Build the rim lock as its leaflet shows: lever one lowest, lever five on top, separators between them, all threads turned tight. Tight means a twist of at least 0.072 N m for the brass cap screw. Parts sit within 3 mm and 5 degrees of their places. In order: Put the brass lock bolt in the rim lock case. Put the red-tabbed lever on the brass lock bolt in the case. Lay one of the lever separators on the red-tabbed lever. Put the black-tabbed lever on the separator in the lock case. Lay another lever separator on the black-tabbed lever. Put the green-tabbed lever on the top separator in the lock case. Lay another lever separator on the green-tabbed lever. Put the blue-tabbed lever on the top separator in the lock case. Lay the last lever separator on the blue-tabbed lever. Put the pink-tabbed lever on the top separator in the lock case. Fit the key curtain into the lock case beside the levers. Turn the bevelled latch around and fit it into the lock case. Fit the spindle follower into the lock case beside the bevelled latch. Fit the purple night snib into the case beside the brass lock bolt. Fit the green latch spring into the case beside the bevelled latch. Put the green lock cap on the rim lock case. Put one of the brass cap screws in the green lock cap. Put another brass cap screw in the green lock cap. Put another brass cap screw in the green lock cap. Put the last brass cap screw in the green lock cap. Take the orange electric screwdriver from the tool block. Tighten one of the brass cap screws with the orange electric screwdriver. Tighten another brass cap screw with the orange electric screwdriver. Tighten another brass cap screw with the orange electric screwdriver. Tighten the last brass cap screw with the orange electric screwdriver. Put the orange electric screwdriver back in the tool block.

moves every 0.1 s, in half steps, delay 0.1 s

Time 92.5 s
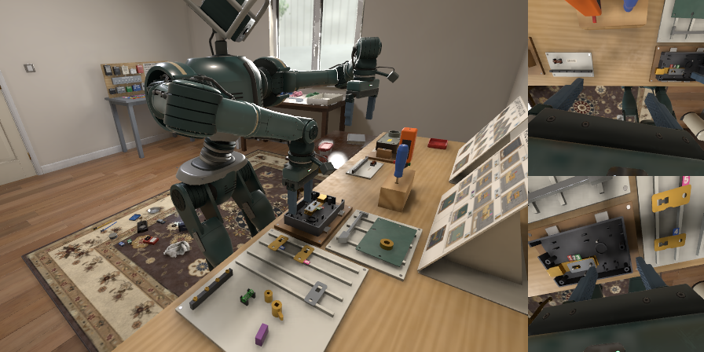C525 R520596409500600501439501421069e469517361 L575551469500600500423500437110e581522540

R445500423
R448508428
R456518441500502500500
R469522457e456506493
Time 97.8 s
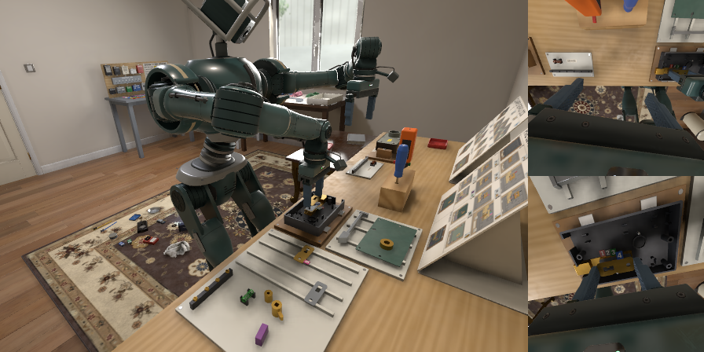C525 R533601426500600501440500420060e486521372 L575551469500600500423500437110e581523539

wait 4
R500502500
R499506502
R499510502
R500510500
R500508500
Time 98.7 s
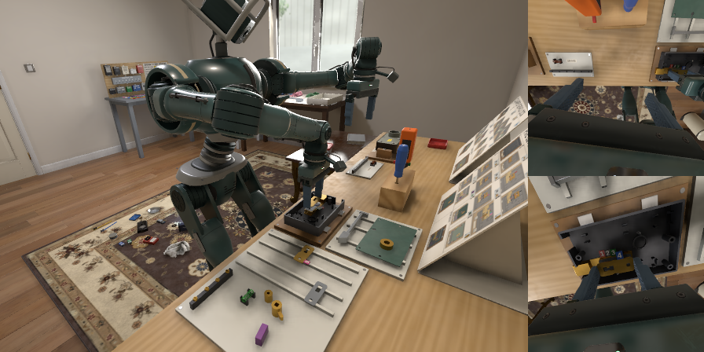C525 R533602426500600501440500420060e486522372 L575551469500600500423500437110e581523539

R500508500
R500510500
R500510500
R500508500
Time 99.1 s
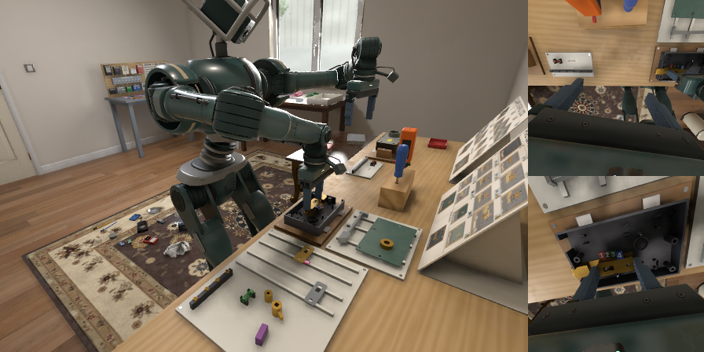C525 R533604426500600501440500420060e486523373 L575551469500600500423500437110e581523539

hold
hold
R500500500500500500510
R500500500500500500506
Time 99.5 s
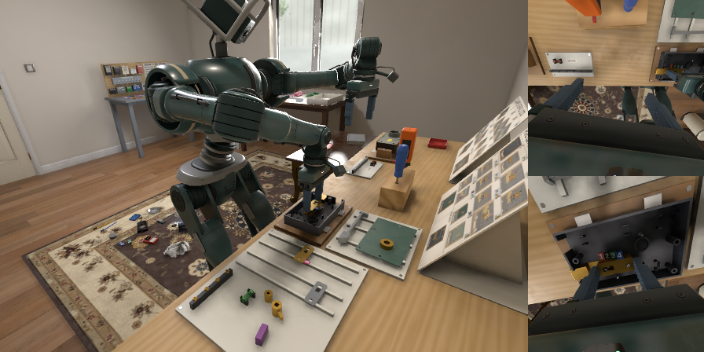C525 R533605426500600501440500420060e486524373 L575551469500600500423500437110e581523539

hold
R500486500
R498470499
R495460466
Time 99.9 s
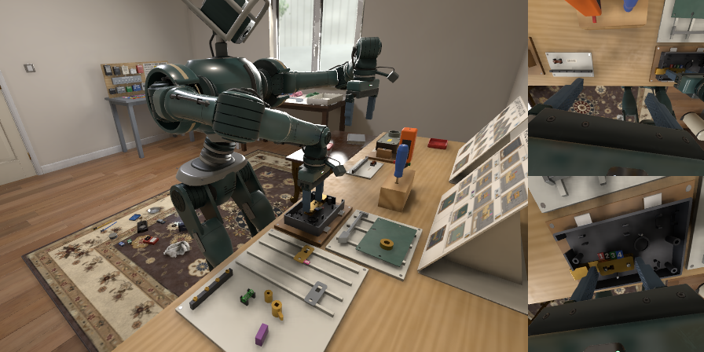C525 R533604426500600501440500420066e486523373 L575551469500600500423500437110e581523539

R489462427
R486474397
R484490391
R485498389
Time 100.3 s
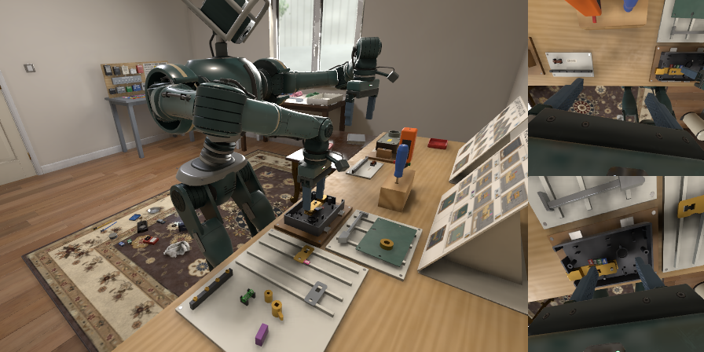C525 R531597413500600501440501420066e477519366 L575551469500600500423500437110e581523539

R485500389
R484500388e440496474
R484500391e446498480
R485500389e451500484
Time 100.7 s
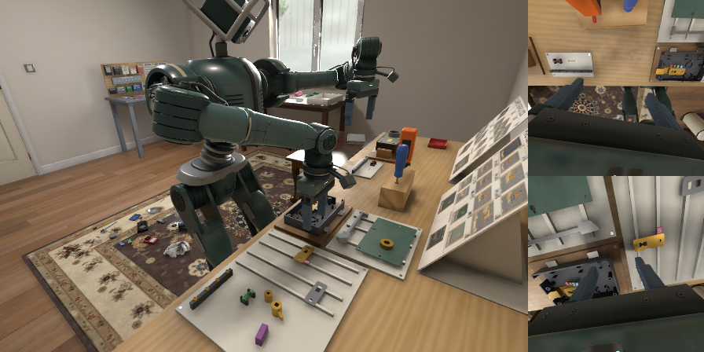C525 R528597389500600501440500420066e463519358 L575551469500600500423500437110e581523539

R485500389e454502486
R485500389e464504490
R485502392e470508492
R488510404e480506496
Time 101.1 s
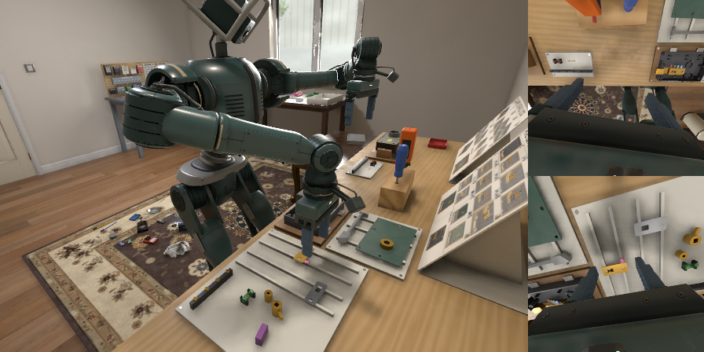C525 R524597366500600501440500420066e453519355 L575551469500600500423500437110e581523539

R489518427e491510498
R494520452
R495520469
R497514482
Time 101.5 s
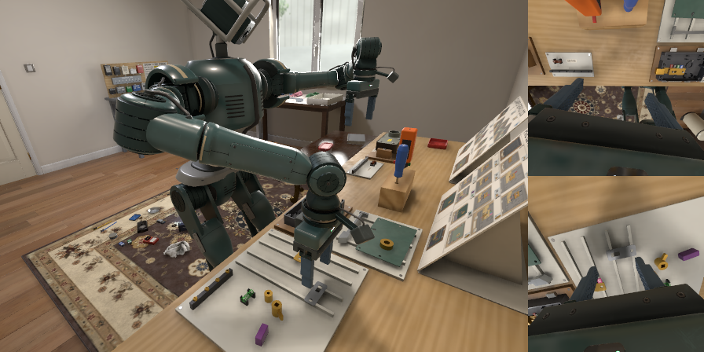C525 R522600350499600501440500420066e451522355 L575551469500600500423500437110e581523539

R499508492
hold
R500500500
hold
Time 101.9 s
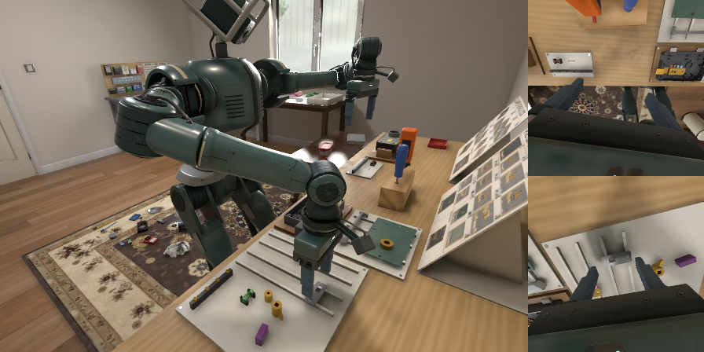C525 R521602347499600500440500420066e451523355 L575551469500600500423500437110e581523539

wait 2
R498514499
R498528499
R498536499
R501530498
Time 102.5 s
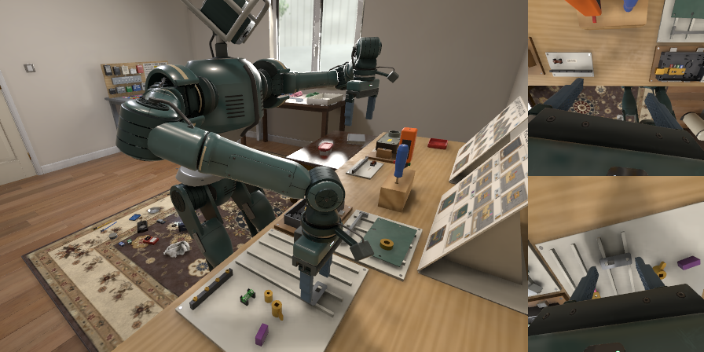C525 R521605347499600500440500420066e451524355 L575551469500600500423500437110e581523539

R500520500
R500510500
hold
R500502500
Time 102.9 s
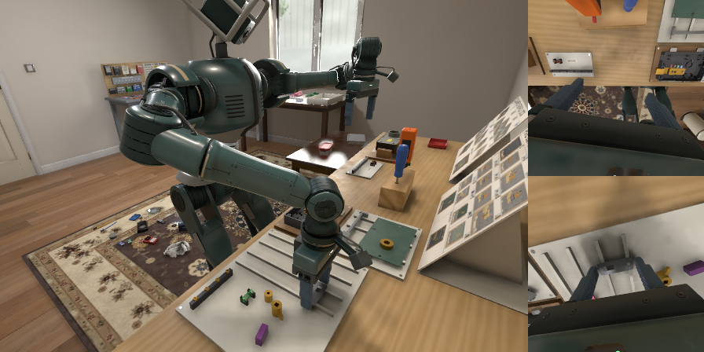C525 R521609347499600500440500420066e452526355 L575551469500600500423500437110e581523539

R500500500498500499460
R500500500498500499460
R500500500500500500460
R500500500500500500490
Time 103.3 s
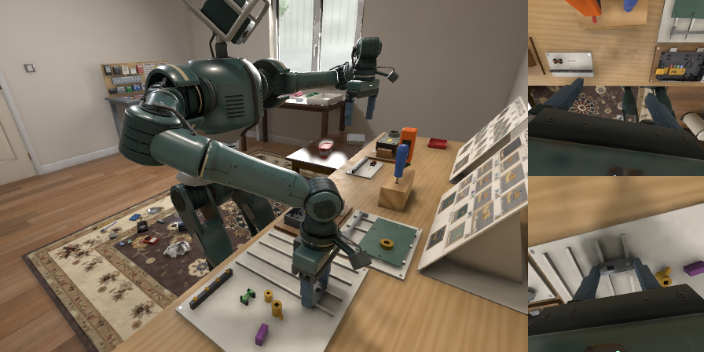C525 R521609347500600500440500420059e452526355 L575551469500600500423500437110e581523539

R502500501500500500490
R500500500500500500490
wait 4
R500492500
R500482500
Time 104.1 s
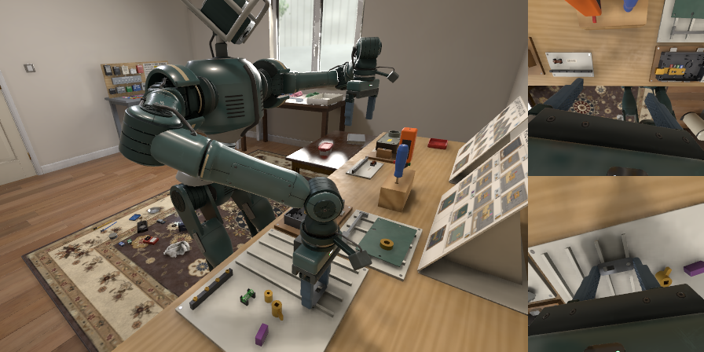C525 R521609347500600500440500420059e452526355 L575551469500600500423500437110e581523539

R500474500
R502470507
R506460539
R509456574
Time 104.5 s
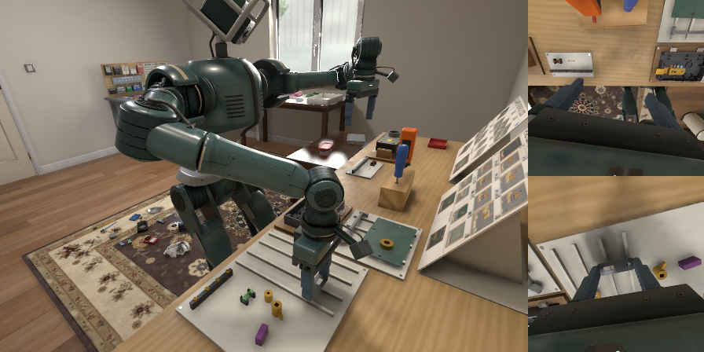C525 R521604348500600500439500420059e451524355 L575551469500600500423500437110e581523539

R514468600
R515488608e526486507
R516500612e539492510
R516502612e540494511
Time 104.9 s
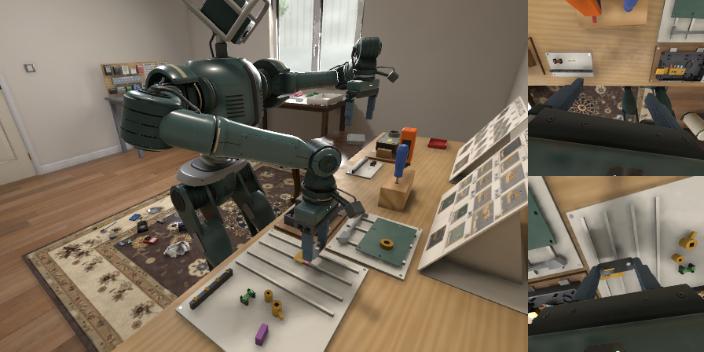C525 R524598369500600499440499420059e453520355 L575551469500600500423500437110e581523539

R516502612503500500500e548496515
R516500609
R515500611
R516500612
